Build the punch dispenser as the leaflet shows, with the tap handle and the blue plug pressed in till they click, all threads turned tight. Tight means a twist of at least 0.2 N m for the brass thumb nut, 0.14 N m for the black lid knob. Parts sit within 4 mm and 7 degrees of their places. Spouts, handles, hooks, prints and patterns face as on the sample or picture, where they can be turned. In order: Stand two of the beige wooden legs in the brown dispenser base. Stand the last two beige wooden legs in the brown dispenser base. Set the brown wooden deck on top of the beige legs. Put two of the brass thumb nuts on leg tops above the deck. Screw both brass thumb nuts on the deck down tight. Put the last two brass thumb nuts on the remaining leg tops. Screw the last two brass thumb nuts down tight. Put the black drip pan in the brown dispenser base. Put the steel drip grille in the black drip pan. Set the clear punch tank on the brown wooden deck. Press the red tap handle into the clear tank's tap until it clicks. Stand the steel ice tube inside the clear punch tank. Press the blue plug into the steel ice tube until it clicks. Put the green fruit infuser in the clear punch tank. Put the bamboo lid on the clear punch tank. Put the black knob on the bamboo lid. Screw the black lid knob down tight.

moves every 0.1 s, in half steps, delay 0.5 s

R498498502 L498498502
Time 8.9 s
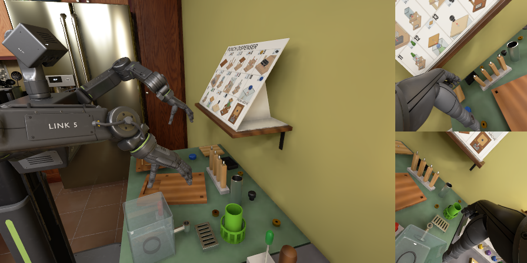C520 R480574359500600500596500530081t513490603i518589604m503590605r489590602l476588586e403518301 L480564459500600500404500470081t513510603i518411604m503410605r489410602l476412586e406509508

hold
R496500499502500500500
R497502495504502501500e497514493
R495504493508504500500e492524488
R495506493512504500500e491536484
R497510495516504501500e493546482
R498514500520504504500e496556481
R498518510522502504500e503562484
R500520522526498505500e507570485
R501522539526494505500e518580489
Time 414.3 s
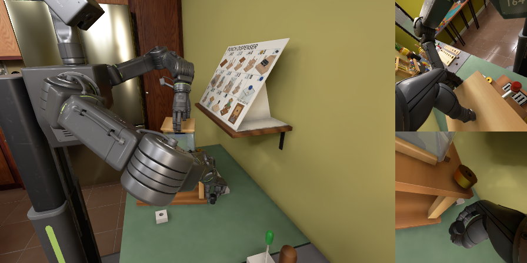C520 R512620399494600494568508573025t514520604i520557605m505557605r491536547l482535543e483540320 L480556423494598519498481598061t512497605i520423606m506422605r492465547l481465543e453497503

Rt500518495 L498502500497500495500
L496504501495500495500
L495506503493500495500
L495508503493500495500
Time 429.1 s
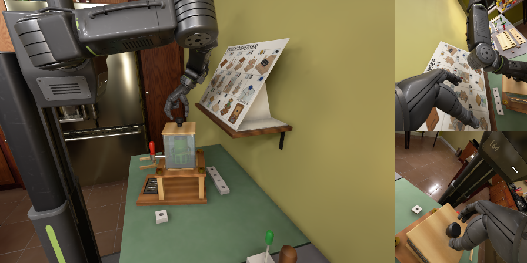C520 R481549429508600501402508482043t512511605i520567605m506567605r491534555l482532550e498478367 L500496468500600500427500568080t512507604i520414605m506415605r492467555l482467550e423459527

Rt501505499i500498500m500498499
Rt501510497i499497499m499496498r500500499l501501499
R499502496500508500500t502517495i499494498m499493497r500500498l501501498
R498502498500542500500i499493498
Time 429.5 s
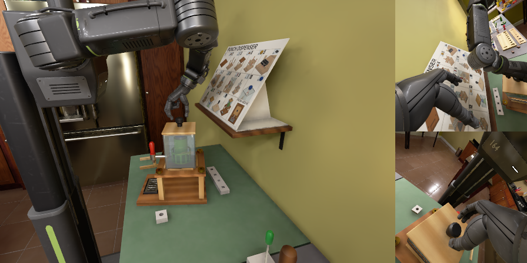C520 R481549429508600501402509482042t512511605i520566605m506566605r491534555l482532550e498478367 L501496468500600500427500568080t512507604i520414605m506415605r492467555l482467550e423459527

R498500498500582498500t502517496i499492498m500491498r500500498l501500498
R498500498500612498500i499492498r500500498l500500498
R498500498500624500500r500500498e494478426
R500500498502624500500m500491497r500500498l500500498
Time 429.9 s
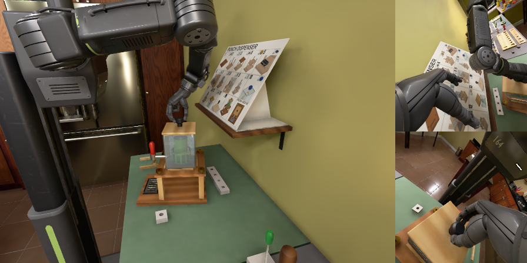C520 R481552429509600501402509482028t512519604i520559605m505559605r491534555l482533550e498477368 L500496468500600500427500568080t512507604i520414605m506415605r492467555l482467550e423459527

R500500500502620500500e484446454
R502500498502610500500r500500498l500501498
R502500498502600500500e480434488
R502500498502590500500e478434510
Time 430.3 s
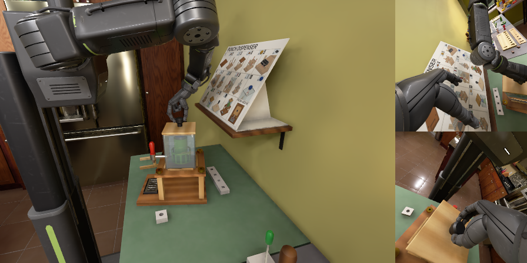C520 R481552429509600498402510518025t512520604i520558605m505558605r492534552l482533547e498476361 L500496468500600500427500568080t512507604i520414605m506415605r492467555l482467550e423459527

R502500498502582500500i499491498r500501498l500501498e472420538
R500500498502572500500e474430542
R497500495502562502500
R496502497502556502500
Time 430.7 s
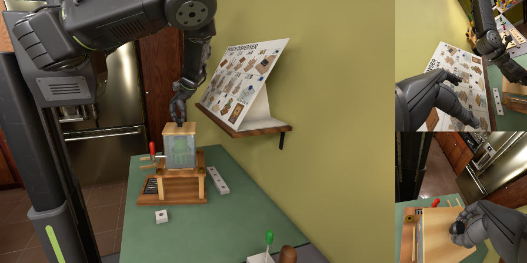C520 R481552429506600492436510576025t512520604i520558605m505558605r492534550l482534545e496468353 L500496468500600500427500568080t512507604i520414605m506415605r492467555l482467550e424459527

R501502496502558500500t500516496r500501499
R501500496500564498500
R501500496500574498500
R503500496500584498500
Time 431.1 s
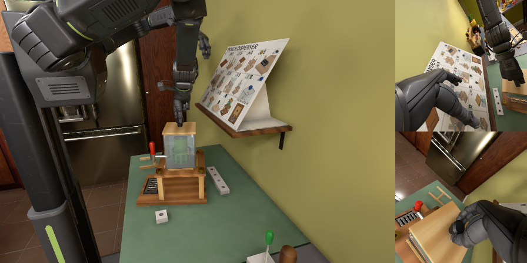C520 R481552429503600491480510597025t513521604i521558605m505558605r492535548l482535543e492456357 L500496468500600500427500568080t512507604i520414605m506415605r492467555l482467550e424459526

R503500496502594498500
R503500496502592498500e513542529
R501500496502564498500
R501500496500534498500t502517496
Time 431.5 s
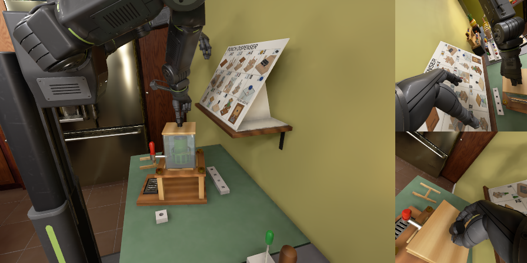C520 R481552429498600491512509599025t512520604i521558605m505558605r492536547l482535543e494464350 L501496468500600500427500568080t512507604i520414605m506415605r492467555l482467550e424459526

hold
hold
hold
Rt502515496i498493498m500493498
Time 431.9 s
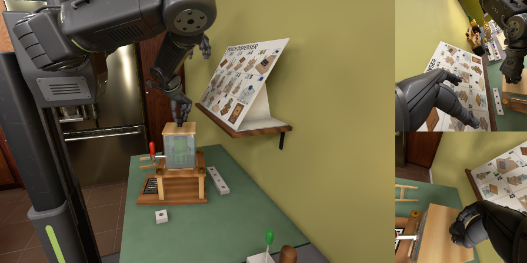C520 R481552429494600493558509581025t512520604i521558605m505558605r492536547l482535542e496474350 L500496468500600500427500568080t512507604i520414605m506415605r492467555l482467550e424459527

R498500498t501507498i499497499m500497499
Rt500499500i500501500m500501500
R498498498500496500500
R498486498500486500500t500499500i500502500m500502500
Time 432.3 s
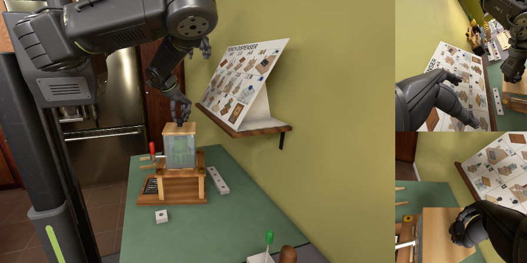C520 R481552429494600494569509571025t512520605i521558605m505558605r492536547l482535542e497475352 L500496468500600500427500568080t512507604i520414605m506415605r492467555l482467550e424460526

R499476496500468500500t500498500i500502500m500502500
R498476498500438500500t499496500i500504500m500504500
R496486497500410500500t500493500i500507500m500507500r500500503l500499503e484456466
R496494497500396500500r500499503e483450481
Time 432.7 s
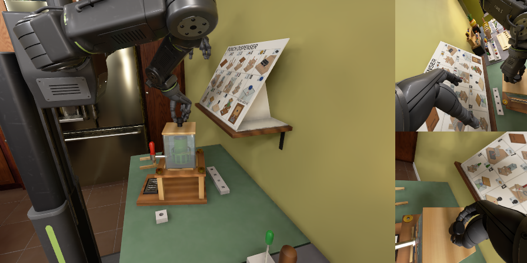C520 R481552429494600494569509571027t513519604i520558605m506559605r492536547l482535542e497475353 L500496468500600500427500568080t512507604i520414605m506415605r492467555l482467550e424460526

R498496498502394500500t500497500r500498506l501498505e488468488
R500496500502394500500t500499500r500499504l500499502e497498493
R500496502504394501500e507540483
R497498504504388501500r500500502l500500501
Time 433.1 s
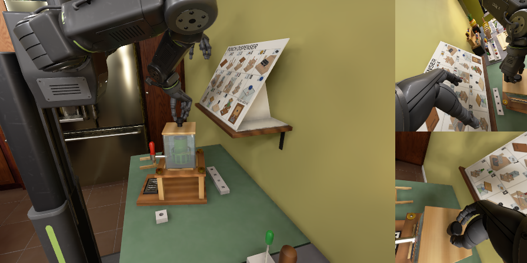C520 R481550429495600492557509582032t513517605i521561605m506561605r492536547l482535542e496472349 L501496468500600500427500568080t512507604i520414605m506415605r492467555l482467550e424460526

R496498499502382502500r500499502
R492498499502378502500r500500502
R493498497502376502500r500500502l500500501e518564546
R492498499502374502500l500500501e515544560
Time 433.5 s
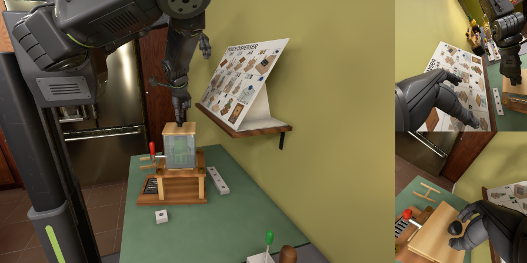C520 R481549428500599489500511599043t512511605i520567605m506567605r492534552l482533547e494466346 L500496468500600500427500568080t512507604i520414605m506415605r492467555l482467550e424459527

R494498499502374502500l500500501e511518580
R494498499502376502500l501500502e506488589
R496498497500380502500e498456597
R498498498500412500500e495458580
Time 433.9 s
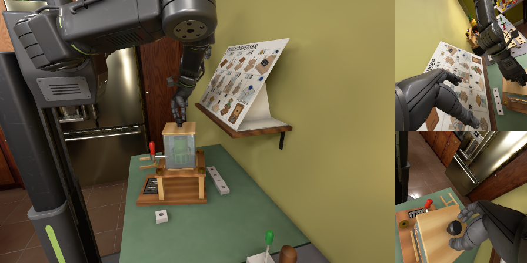C520 R482549429506599492440510579043t512511605i520567605m506567605r492534554l482533548e496478346 L501496468500600500427500568080t512507604i520414605m506415605r492467555l482467550e424459527

hold
hold
hold
hold
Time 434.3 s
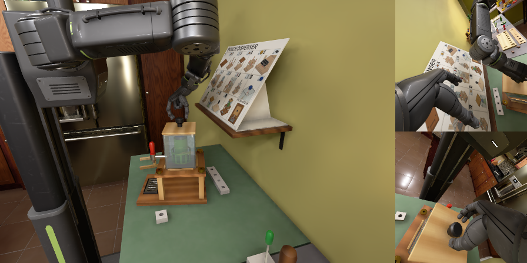C520 R481549429509600498402509520043t512511605i520567605m506567605r492534556l482533549e499482357 L501496468500600500427500568080t512507604i520414605m506415605r492467555l482467550e424459527

hold
hold
R498514498t500502500i499498500m500498500
R496526497t500508500i499492500m500492500
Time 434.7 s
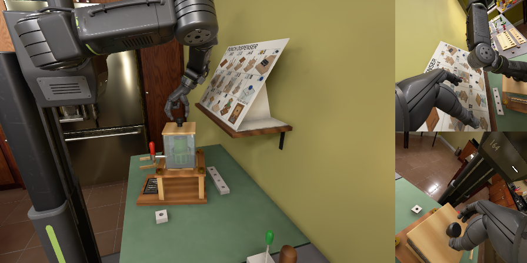C520 R481549429508600502402508482043t512511605i520567605m506567605r492534556l482533550e498477367 L500496468500600500427500568080t512507604i520414605m506415605r492467555l482467550e423459527

R496524497t500512500i500488500m500488500
R498512498t500502500i500499500m500499500
R498502498t501508498i500497499m500497499r500500499l500500499
R498500498500508500500t501514497i499496499m499496498r500500497l500500498
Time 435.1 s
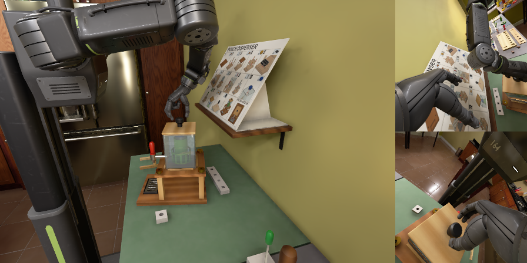C520 R481549429509600502402509482043t512511605i520567605m506567605r492534556l482533550e498476367 L501496468500600500427500568080t512507604i520414605m506415605r492467555l482467550e423459527

R496498499500542500500t502519495i499491498m499491497e500492478
R496498499500582498500l500500498
R498498498500612498500i499492498m500491497r500500498l501500498e496476434
R498498498502624500500r500500498
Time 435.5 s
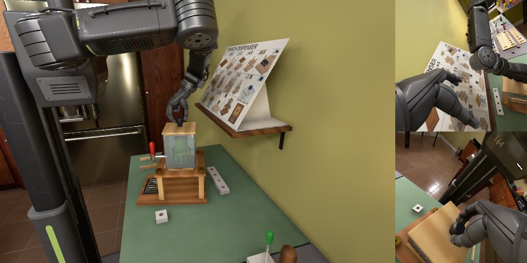C520 R481553429509600502402509482028t512518605i520559605m506560605r492534556l482533550e498479367 L501496468500600500427500568080t512507604i520414605m506415605r492467555l482467550e423459527

R500498498502622500500m500491498r500500498l500500498e487458439
R500498500502618500500r500500498l500500498
R502498500502610500500e483446470
R502498500502600500500r500500498l500500498e483446483
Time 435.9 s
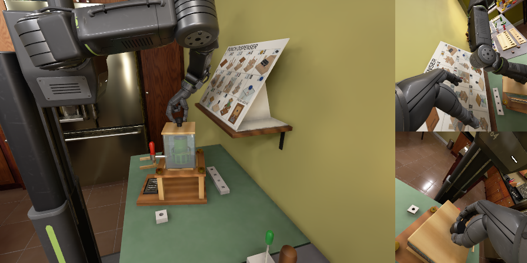C520 R481553429509600499400509502025t512521604i520559605m505560605r492534553l482533548e498478364 L501496468500600500427500568080t512507604i520414605m506415605r492467555l482467550e423459527

R500498500502590500500e482444501
R500498500502582500500e477432524
R498500498502574500500t500516495r499501498l500501499e484454519
R496500497500568502500
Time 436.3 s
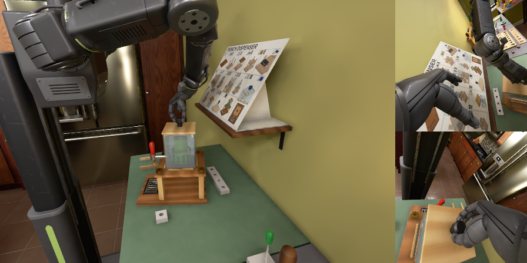C520 R481553429507600493425510565025t513521604i520558605m505560605r492534551l482533546e496471354 L500496468500600500427500568080t512507604i520414605m506415605r492467555l482467550e423459527

R498500498500566502500
R502498498502568500500
R504498499502574498500
R504498499502580498500
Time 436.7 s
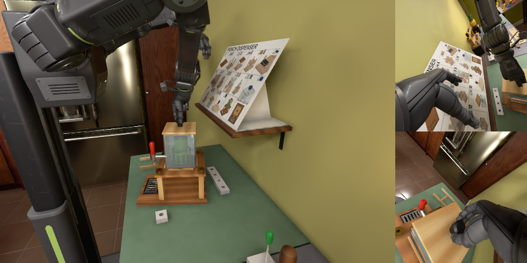C520 R481553429504600491470510595025t514521604i520559605m505560605r492534549l482533544e493461353 L500496468500600500427500568080t512507604i520414605m506415605r492467555l482467550e424459526

R502498498500590498500
R502500498500596498500e516544525
R500500498502576498500
R501498496502546498500
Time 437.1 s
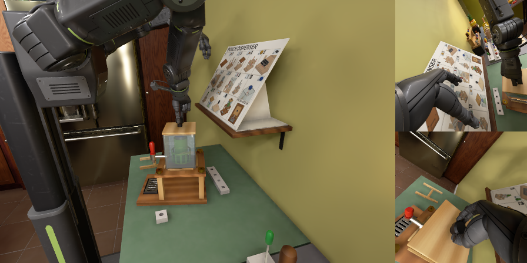C520 R481553429499600490508510599025t513521604i520559605m505560605r491535548l482534543e494464350 L500496468500600500427500568080t512507604i520414605m506415605r492467555l482467550e424459527

hold
hold
hold
hold
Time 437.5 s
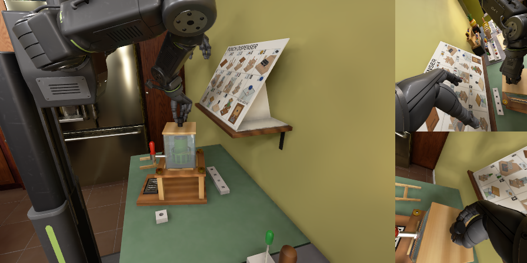C520 R481553429495600492554509584025t513521604i520559605m505560605r491535548l482534543e496474349 L500496468500600500427500568080t512507604i520414605m506415605r492467555l482467550e424459527

R498500498t500510498i499495499m500494498r500501500l500501500
Rt500502500i500499500m500499500r500501500l500501500
R498498498t500499500i500501500m500501500r500499500l500499500
R498496498500496500500t500499500i500502500m500502500r500499500l500499500
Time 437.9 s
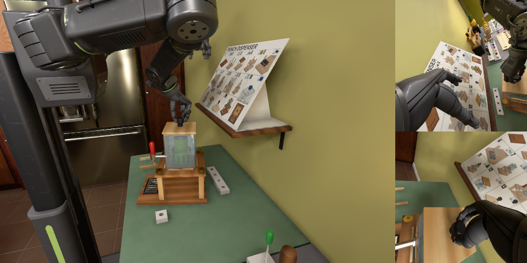C520 R481552429494600494570508571025t513521604i520558605m505560605r491535548l482534543e497476352 L500496468500600500427500568080t512507604i520414605m506415605r492467555l482467550e424459527

R501486496500486500500t500499500i500502500m500502500
R501476496500468500500t500498500i500503500m500503500
R499478496500438500500t499493500i500506500m500506500r500500502l501500501e486462465
R496486497500410500500m500505500r500500503l501500503e482452468
R494494499500396500500r500499503e483450481
R496496499500392500500t500498500r500500505l500499505e488470488
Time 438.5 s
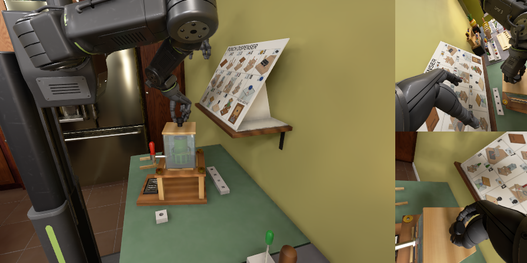C520 R481552429494600494569508571029t513519604i520560605m505561605r491534548l482534543e497476352 L500496468500600500427500568080t512507604i520414605m506415605r492467555l482467550e424459527

R498496502502394500500i500501500e497498493
R500496502502394500500l500499503e507536487
R500496502504390501500r500500502
R496498499502382502500
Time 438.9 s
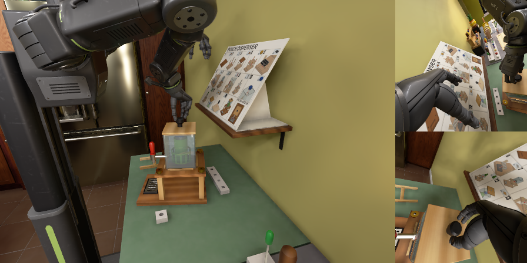C520 R481550429496600492545509589039t513514605i520565605m505566605r492534549l482534544e495471347 L501496468500600500427500568080t512507604i520414605m506415605r492467555l482467550e424459527

R492498499502376502500
R492498499502374502500e517562548
R492498499502374502500e515540562
R494498499502376502500e512522578
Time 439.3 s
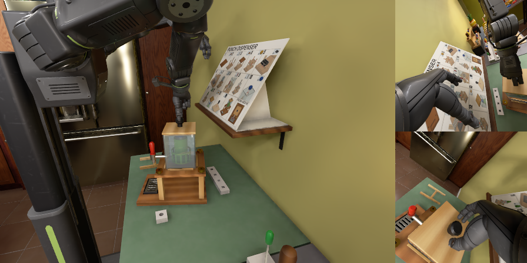C520 R481549429502599490486510598043t513511604i520567605m505567605r492534554l482533549e494469345 L501496468500600500427500568080t512507604i520414605m506415605r492467555l482467550e424459527

R494498499500376502500e507494593
R496498497500380502500l500500501e499458604
R498498498500412500500e495454580
R498498498500450500500
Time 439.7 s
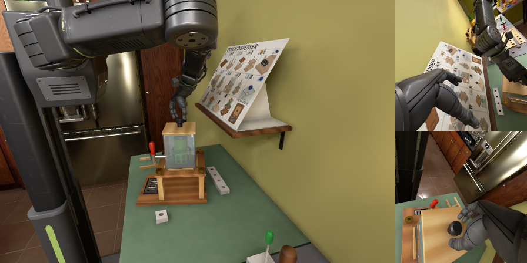C520 R482549429508599493427510567043t513511604i520567605m505567605r492534555l482533550e497481348 L501496468500600500427500568080t512507604i520414605m506415605r492467555l482467550e424459527

hold
hold
hold
hold
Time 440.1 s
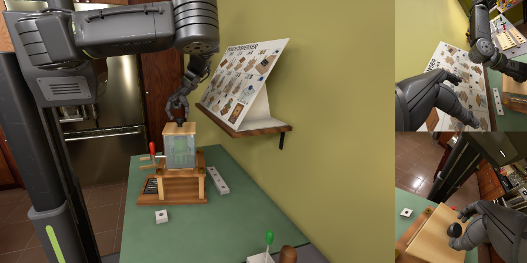C520 R481549429509600500400509503043t513511604i520567605m505567605r492534555l482533550e499481361 L501496468500600500427500568080t512507604i520414605m506415605r492467555l482467550e423459527

R500514498t500505500i500495500m500495500e498494510
R498528498t500511500i500490500m500489500e497492516
R498524498t500507500i500494501m500493500
Rt500506499i499498500m500498499l501500499
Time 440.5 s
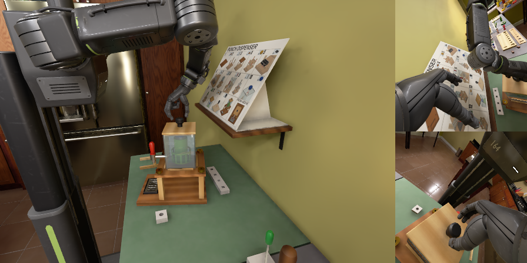C520 R481549429508600502402508481043t513511604i520567605m505567605r492534555l482533550e498477367 L500496468500600500427500568080t512507604i520414605m506415605r492467555l482467550e423459527

R499502496t501511497i499497499m500497498r500500498l501500498
R499500496500508498500t501517495i499493498m500493497
R498498498500544498500r500500497l501500498
R498498498500582498500t501513497l501500498
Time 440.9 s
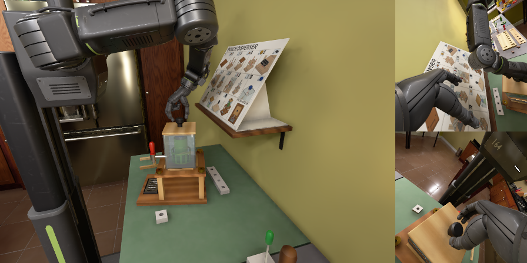C520 R481551429508600502402509481035t513515605i520563605m505563605r492534555l482533550e498476368 L501496468500600500427500568080t512507604i520414605m506415605r492467555l482467550e423459527

R498498498500612500500t502509498i499495499m499493499r500500498
R498498498502624500500t502510498r500500498l500500498e494476426
R500498498502624500500t502512497i499494499m499492498r500500498l500500498
R500500500502620500500t502514497i499493499m500491498r500500498
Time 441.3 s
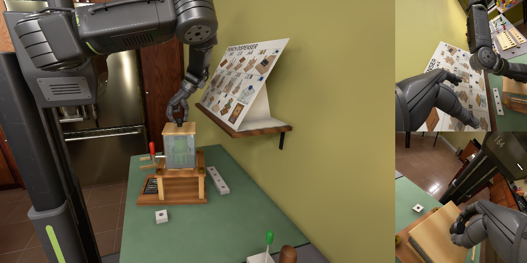C520 R481553429509600501402509482026t513521604i520559605m505560604r492534554l482533549e498475369 L501496468500600500427500568080t512507604i520414605m506415605r492467555l482467550e423459527

R500500500502610500500t502515496m500491497r500500498l500500498e484456464
R500498500502600500500i499492498r500500498e484452479
R502500498502590500500r500501498l500501499e482446501
R502500498502580500500e476430528
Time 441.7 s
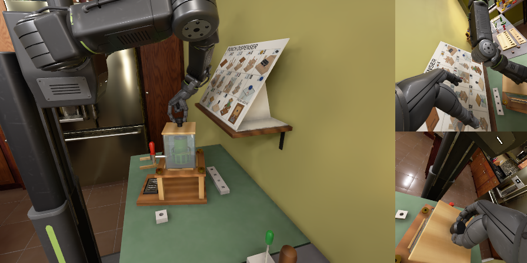C520 R481553429509600496407510535026t512521604i520559605m505560605r492534552l483533547e497474359 L500496468500600500427500568080t512507604i520414605m506415605r492467555l482467550e423459527

R500500498502572500500e480442529
R498500498502564500500
R498500498502562500500r500501499l500501499
R500500498502564498500
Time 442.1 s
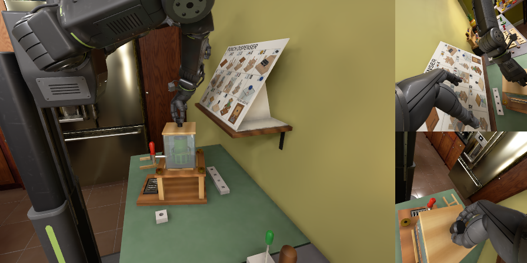C520 R481553429506599492448510585025t513521604i520559605m505560605r492533549l482533545e495466352 L500496468500600500427500568080t512507604i520414605m506415605r492467555l482467550e424459527

R503498496502570498500
R503498496502578498500
R503498496500586498500e515558499
R503500496500596498500
